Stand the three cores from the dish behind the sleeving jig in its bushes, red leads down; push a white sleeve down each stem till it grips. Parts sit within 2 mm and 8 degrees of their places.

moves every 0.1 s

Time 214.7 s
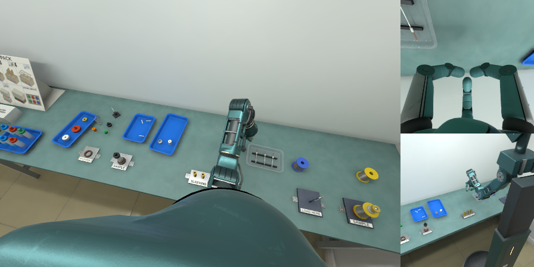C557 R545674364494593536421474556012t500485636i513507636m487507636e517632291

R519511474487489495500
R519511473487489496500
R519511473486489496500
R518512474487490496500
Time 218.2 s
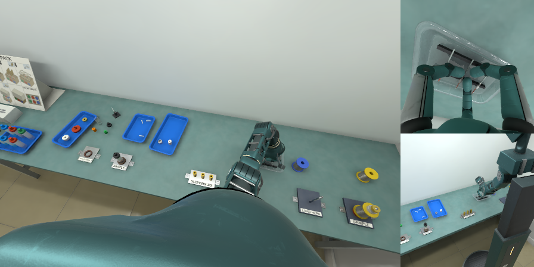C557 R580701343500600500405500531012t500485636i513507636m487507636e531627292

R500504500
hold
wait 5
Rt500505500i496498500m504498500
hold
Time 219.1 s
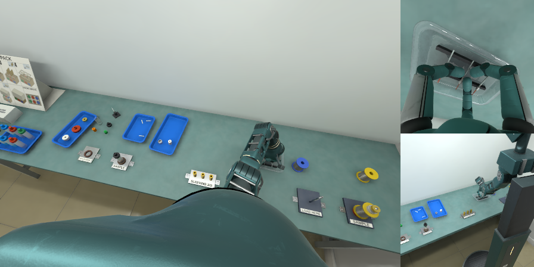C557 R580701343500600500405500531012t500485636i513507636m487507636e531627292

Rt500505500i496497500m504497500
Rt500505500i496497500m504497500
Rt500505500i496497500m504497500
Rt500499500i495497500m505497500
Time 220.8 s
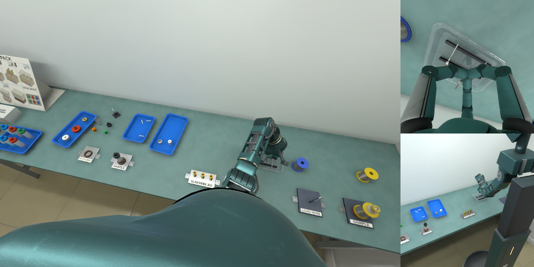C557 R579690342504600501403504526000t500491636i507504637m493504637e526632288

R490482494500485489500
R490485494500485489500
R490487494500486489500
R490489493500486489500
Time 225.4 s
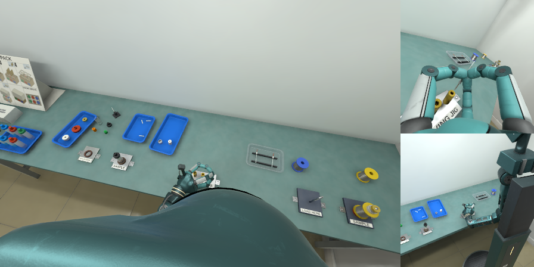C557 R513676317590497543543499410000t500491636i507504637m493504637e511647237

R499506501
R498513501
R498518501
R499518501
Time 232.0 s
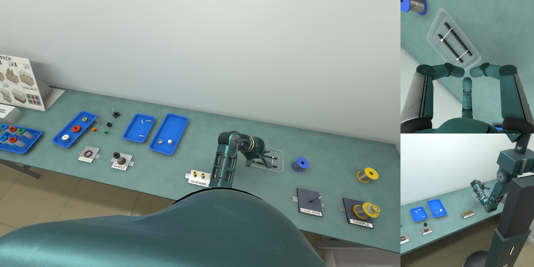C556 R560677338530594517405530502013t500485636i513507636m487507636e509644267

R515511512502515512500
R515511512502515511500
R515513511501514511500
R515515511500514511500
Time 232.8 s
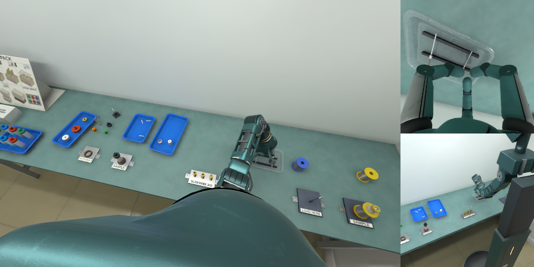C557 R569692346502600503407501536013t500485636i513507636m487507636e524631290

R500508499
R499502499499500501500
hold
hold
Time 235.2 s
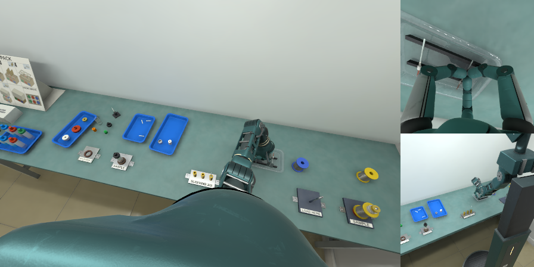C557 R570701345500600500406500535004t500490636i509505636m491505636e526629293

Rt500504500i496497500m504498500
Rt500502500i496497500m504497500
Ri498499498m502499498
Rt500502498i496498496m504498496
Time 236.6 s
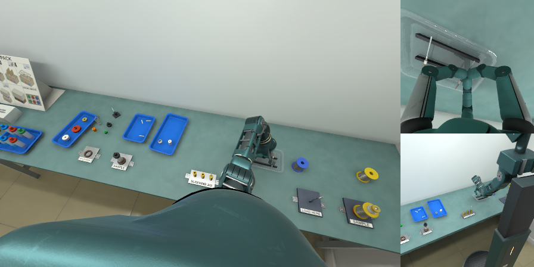C557 R570696345500600500406500535001t500491636i507504637m492504637e525630292

R487474499501492494500
R481476498501488490500
R478480498501487489500
R478485498500486489500
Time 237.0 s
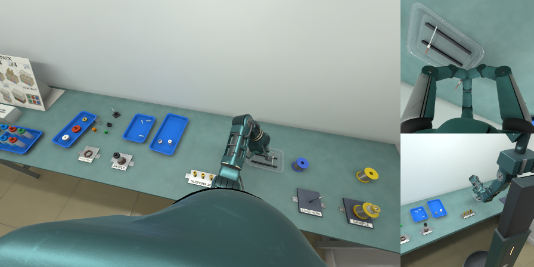C556 R562685345514599503403513518001t500491636i507504637m492504637e517636285

R479489499500486488500
R481491500501486488500
R482492500501485489500
R483494500500485489500
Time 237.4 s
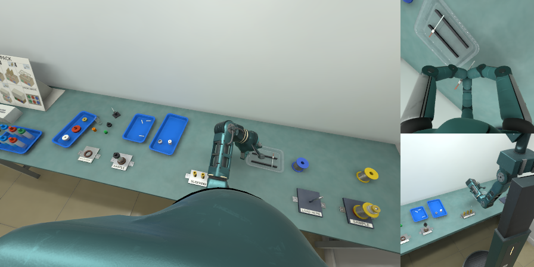C557 R554681345530595509405530497001t500491636i507504637m492504637e509641276

R484496501501486489500
R486497501501486489500
R487497500500485490500
R487498498499485490500
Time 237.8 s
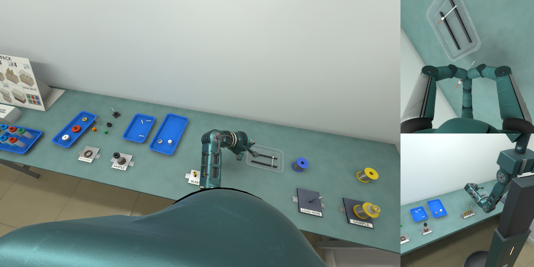C557 R548679345542589517414545477001t500491636i507504637m492504637e505645267

R487498496499485489500
R487498496498485489500
R486498496498485490500
R485497495497485490500
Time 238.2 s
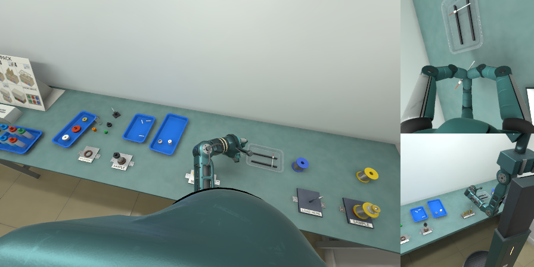C557 R542678343551582525430557457001t500491636i507504637m492504637e503647257

R484496494496485490500
R483495494495486489500
R482494494494487489500
R480494494494488489500
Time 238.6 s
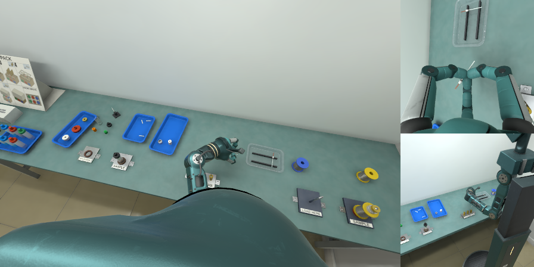C556 R536676341558576530448562442001t500491636i507504637m492504637e503647248

R479493494493488488500
R479492493492488488500
R479491493492489488500
R478491492492491487500
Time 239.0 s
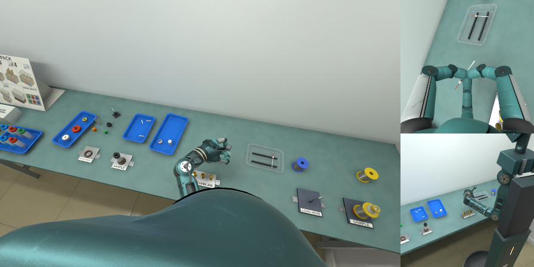C556 R526671338567567533474562426001t500491636i507504637m492504637e503648244

R477491492492491487500
R477492492491492486500
R477493491491493486500
R478495490491493486500
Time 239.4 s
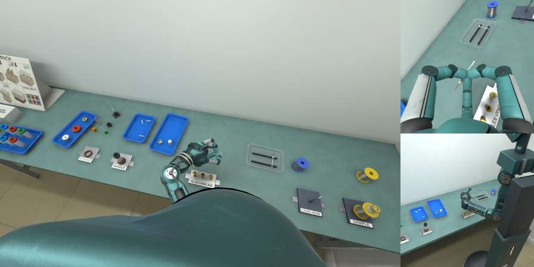C557 R516667334576556533496555417001t500491636i507504637m492504637e504648243

R479496490491494485500
R479496490492494485500
R479498490492495485500
R480499489492495485500
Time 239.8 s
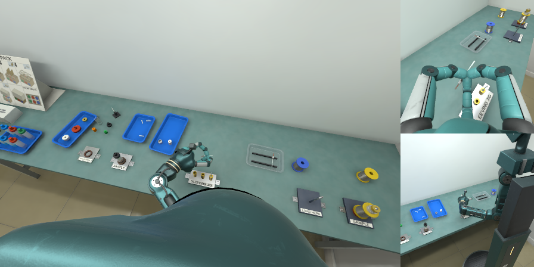C556 R507666329585541534515543411001t500491636i507504637m492504637e504648244

R481500489492495485500
R483502488492496484500
R485503488493496484500
R488505488493496484500
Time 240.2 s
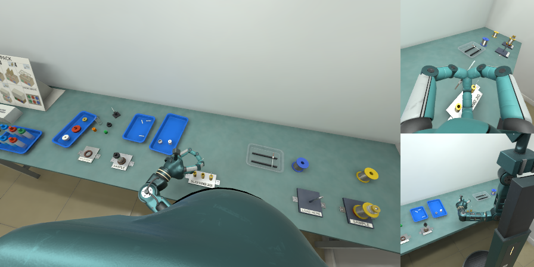C557 R500666324590524537530528409001t500491636i507504637m492504637e503648244

R491507488493496484500
R493509488493496484500
R495510488493496484500
R500514490493497485500
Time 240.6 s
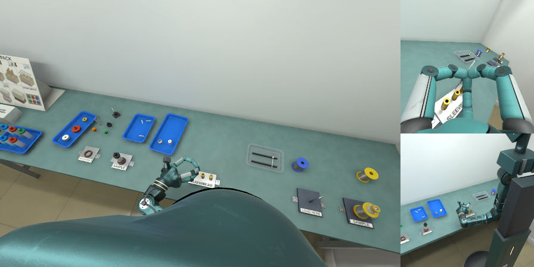C557 R497670319591505541541509409001t500491636i507504637m492504637e504648244

R508519494493498487500
R513520499495498491500
R514517503498499496500
R510511504
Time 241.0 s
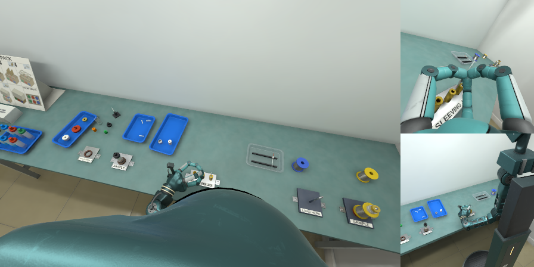C557 R502677319590497543543499410001t500491636i507504637m492504637e504648244

R505504502
hold
hold
hold
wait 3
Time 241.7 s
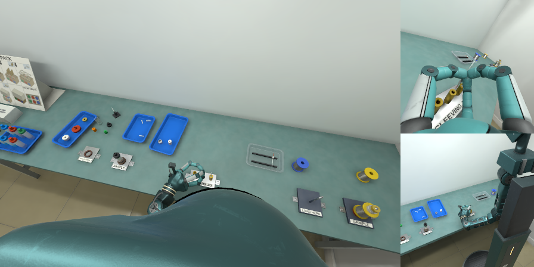C557 R503677319590497543543500410001t500491636i507504637m492504637e504648243

R499506500
R499513500501500499500
R499516500
R500516501
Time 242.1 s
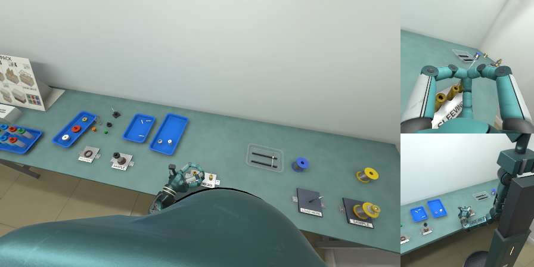C556 R503681319590496543543500410001t500491636i507504637m492504637e502648246

R500514500
R500510500
R500507500
R500506500
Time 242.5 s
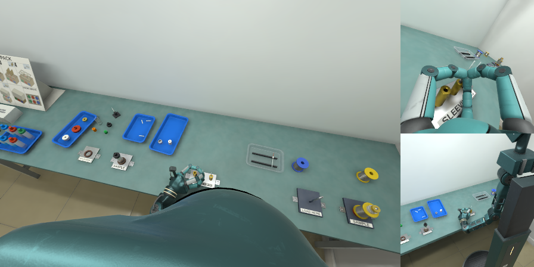C557 R503687319590496543543500410001t500491636i507504637m492504637e499647248

R500504500
hold
hold
hold
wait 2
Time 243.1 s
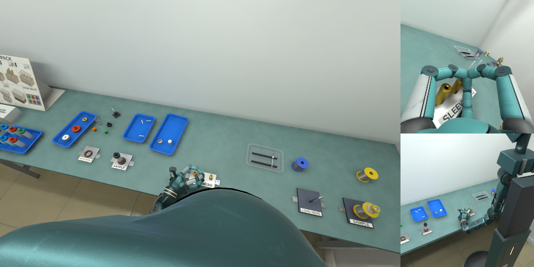C556 R502687319590496543543500410001t500491636i507504637m493504637e498647248

hold
R500500501i496498496m504498496
R500499500t500499499i500500498m500500498
R500498500t500495500i504502499m496502499
R500497500t500494500i505503500m495503500
R499497500t500495501i506503501m495503501
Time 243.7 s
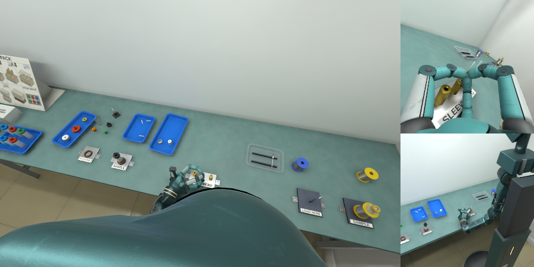C557 R502687319590496543543500410007t500487636i510506636m490506636e499647247

R499497499i503502501
Rm499501500
hold
hold
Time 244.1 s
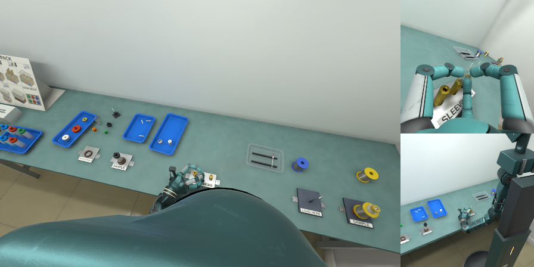C556 R502686319590496543543500410013t500485637i513507637m487507636e499647247

hold
hold
R493499497
R485498493
R481493490501500502500
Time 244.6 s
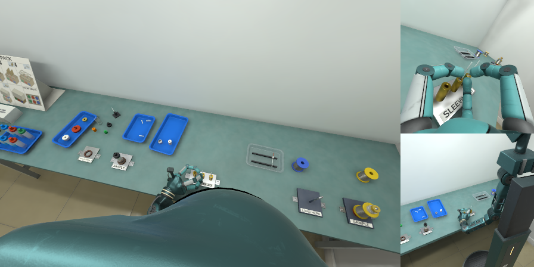C556 R499686317590496543543500410013t500485637i513507637m487507636e498647248

R482485487503501505500
R490472487505502510500
R500462489506503514500
R511462493507504517500
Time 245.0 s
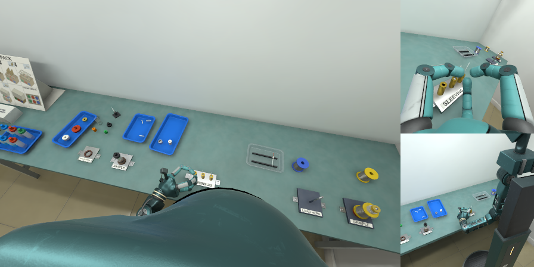C557 R495675312591506541540512409013t500485637i513507637m487507636e503648244

R518467497507504517500
R521470501507505516500
R522473503507505516500
R525479507508505516500
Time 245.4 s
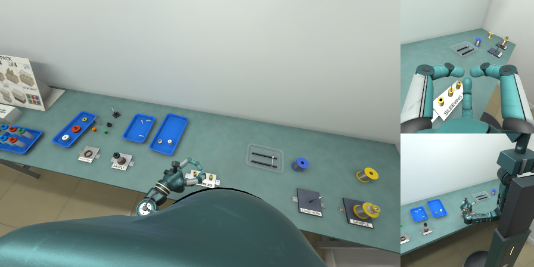C557 R503662312589527536528530409013t500485637i513507637m487507636e512647239

R527485510509506515500
R528489512510507514500
R528492513511507513500
R527495513511507513500
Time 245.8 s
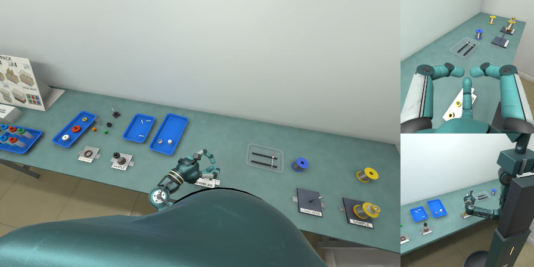C556 R513658316586540533513545412013t500485637i513507637m487507636e512646234

R526498514511508513500
R525503515511508513500
R523507516510508513500
R523510515510509513500
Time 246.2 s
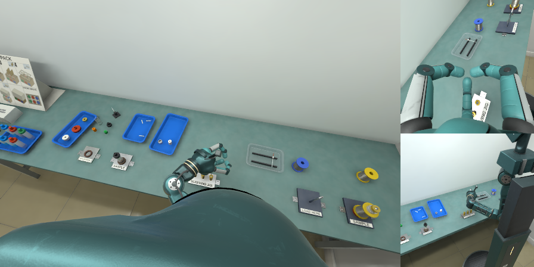C556 R525658322580552530492559420013t500485637i513507637m487507636e509647234

R523511515510510512500
R522512515510510512500
R522513515510510512500
R522514514509510513500
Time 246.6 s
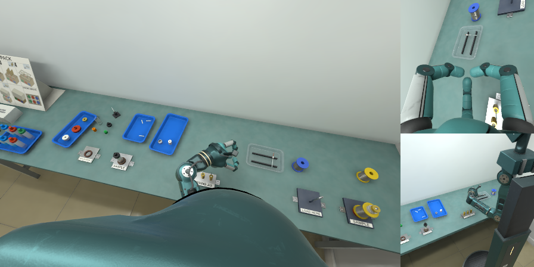C557 R536664330572564527465567434013t500485637i513507637m487507636e505647239

R523513512509511512500
R523510509509511512500
R523508506508512512500
R522506504508512511500
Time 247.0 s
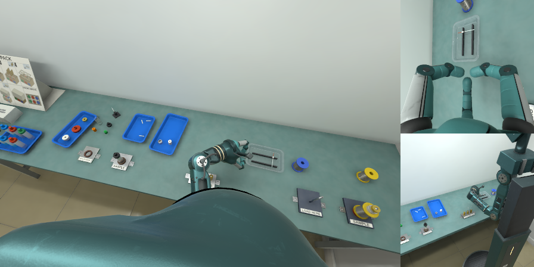C557 R545670334563574524443565451013t500485637i513507637m487507636e503648246

R522504501507513511500
R523503499507513511500
R523502499507513511500
R522503499506514511500
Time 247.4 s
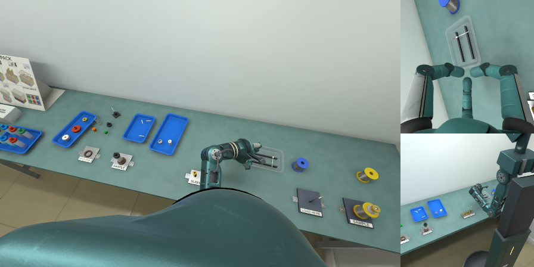C557 R555671334554581521424558470013t500485637i513507637m487507636e504647252

R522503499505514512500
R522505500504514512500
R522506502503514511500
R523507504503515511500
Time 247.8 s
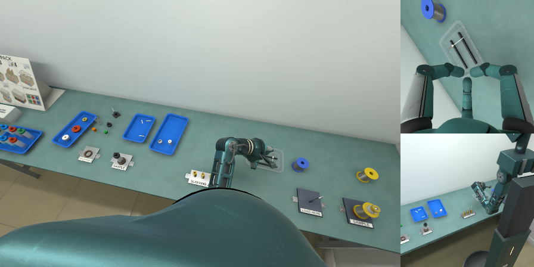C556 R564674334543589516411545492013t500485637i513507637m487507636e508646261

R524509506503515512500
R525510507503514512500
R526510507502514511500
R526511507502515511500
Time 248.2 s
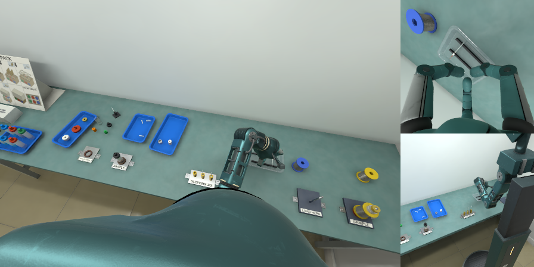C557 R575678337530595512405528514013t500485637i513507637m487507636e515642273

R526512506502515511500
R526513505503514512500
R525515504502514512500
R520520504498512512500
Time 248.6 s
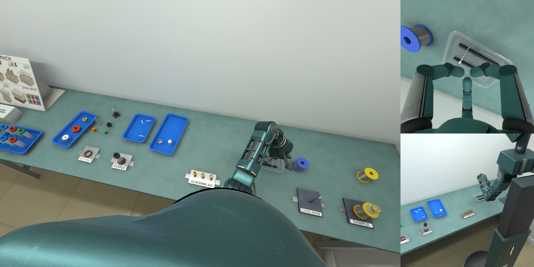C557 R586685339514598510407510535013t500485637i513507637m487507636e527634283

R514524503495508512500
R508521502494504509500
R502515500494501506500
R499507500
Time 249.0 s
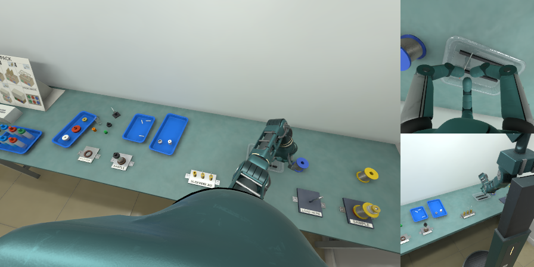C557 R589693340501600501409500542013t500485637i513507637m487507636e536624293

R499502499
hold
hold
hold
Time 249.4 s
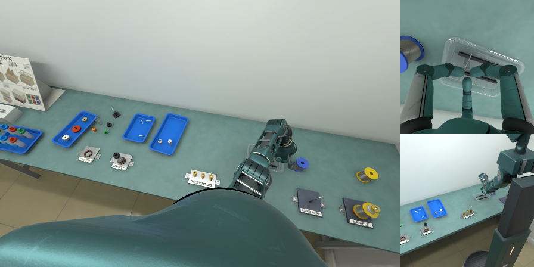C556 R589694340500600500409500542013t500485637i513507637m487507636e536624293

hold
hold
R500505500500497500500
R500510499500494500500
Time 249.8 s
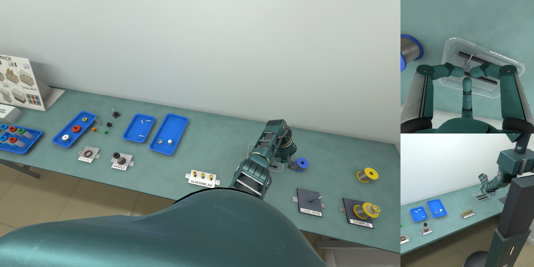C557 R589695340500600500408500539013t500485637i513507637m487507636e536624293

R500513498499493500500
R500514499499494500500
R500511500500496500500
R500508500
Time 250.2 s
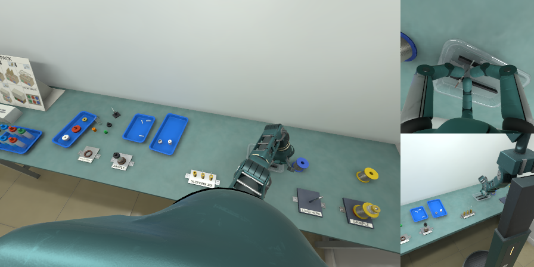C557 R589701339500600500405500532013t500485637i513507637m487507636e536624293

hold
R500501500
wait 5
Rt500505500i496497500m504498500
hold
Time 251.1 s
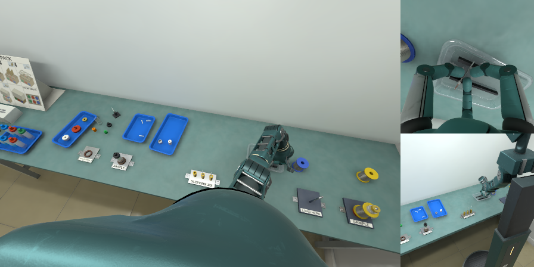C557 R589701339500600500405500532012t500486637i512507637m488507636e537624293

Rt500505500i495497500m504498500
Rt500505500i495497500m504497500
Rt500505500i495497500m504497500
Rt500499500m505497500
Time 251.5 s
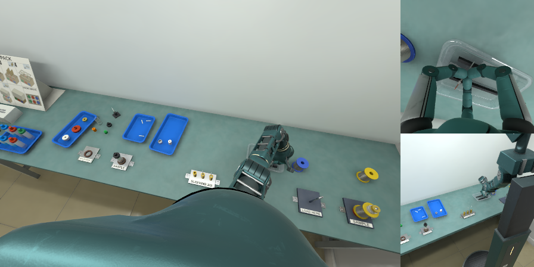C556 R589701339500600500405500532001t500492637i507504638m492505638e537624293

Rt500501499i498499498m502499498
Rt500503497i495497495m504498495
Rt500505496m505497494
Rt500505497i494496495m506497495
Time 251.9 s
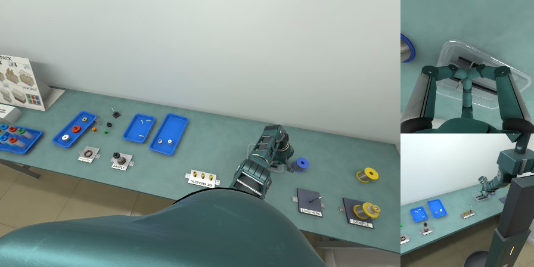C557 R589701339500600500405500532000t500491637i507504637m492504637e536624293

Ri495497496m505497496
hold
hold
R500496500
R500490500
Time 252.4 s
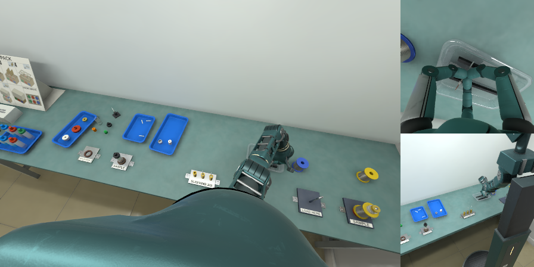C557 R589701339500600500405500532000t500491637i507504637m492504637e536624293

R499482500
R498476501500499499500
R492475501500494496500
R485475501501489492500
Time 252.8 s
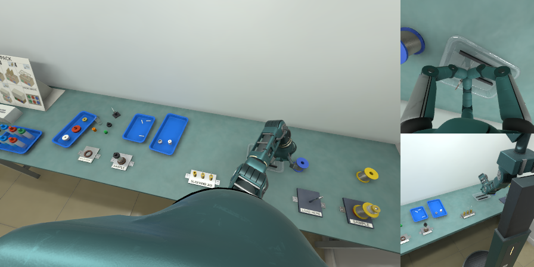C557 R588691339503600500404503528000t500491637i507504637m492504637e533628290

R481479500501486490500
R480482500501485489500
R479485500501485489500
R479487500501485489500
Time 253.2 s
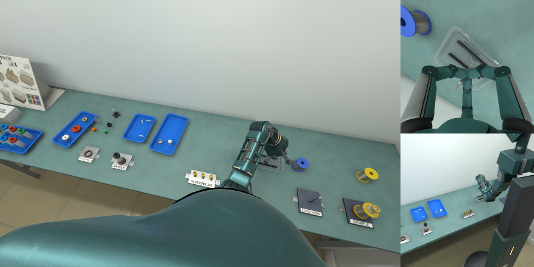C556 R580683340518598504402518508000t500491637i507504637m492504637e522637280

R480489499500485489500
R480490500500484489500
R479491500501484489500
R478492499501485489500
